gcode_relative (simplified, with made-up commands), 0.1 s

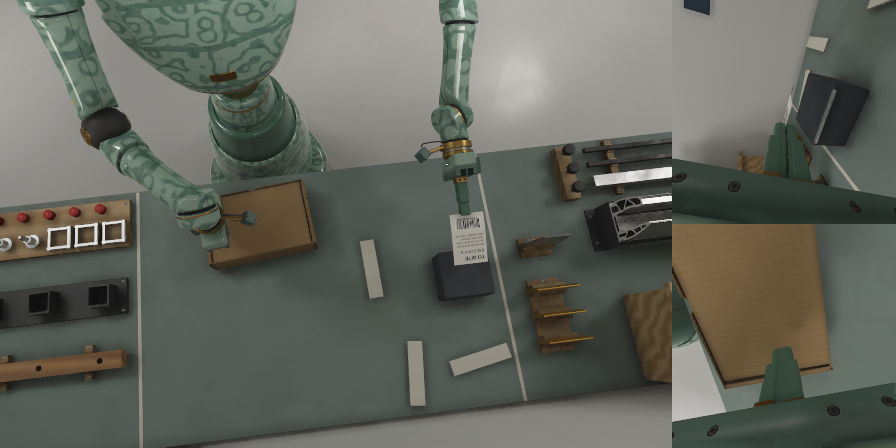R 467 -69 121, -1 1 -100, 100 3 -1, 0. L 528 475 163, 97 -5 -23, -23 2 -97, 0. Base. Camera 757 143 1160, -24 4 -97, 19 98 0

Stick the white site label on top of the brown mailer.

T1 G91 G1 X2.4 Y-0.1 Z-0.5 A0.0 B0.0 C0.0 S0.2
